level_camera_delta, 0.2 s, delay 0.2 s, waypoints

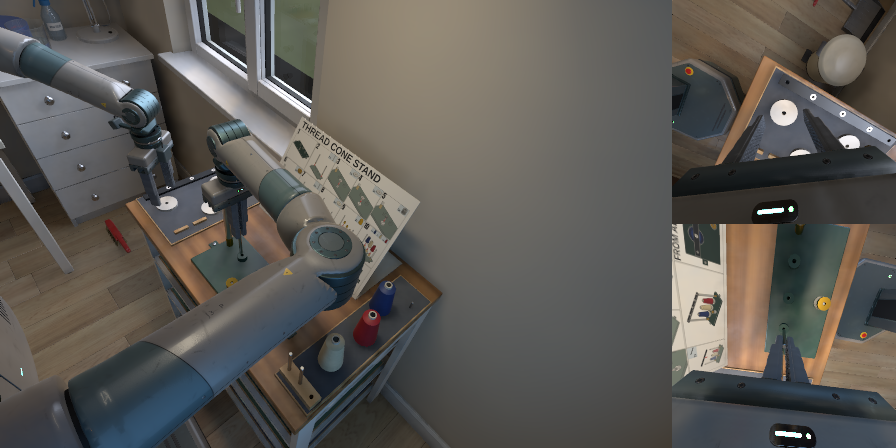R -151 677 596, 0 100 0, -73 0 -69, 7. L -399 739 774, 0 100 0, 17 0 99, 71. Base. Camera 798, 9 72 69, 99 -13 0

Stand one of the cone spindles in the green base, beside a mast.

R502502498500501500494 L500500498 B500500500
